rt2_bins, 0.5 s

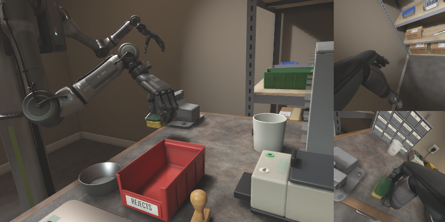R 523 -468 83, 0 0 -100, 70 -72 0, 50, tips 19 19 149, 25 87 150, 5 86 149, -15 82 145, -33 83 130. L 688 496 289, 0 0 -100, -100 0 0, 114, tips 18 13 147, 25 -124 148, 5 -124 149, -15 -125 145, -33 -123 122. Camera 368 -1253 337, 20 94 -28, 97 -23 -8

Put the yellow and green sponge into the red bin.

0 129 128 127 128 128 128 178 128 128 128 128 128 128 128 128 128 128 128 128 128 128 128 128 128 128 128 128 128 0 128 128 128 128 128 128 128 128 128 128 128 128 128 128 128
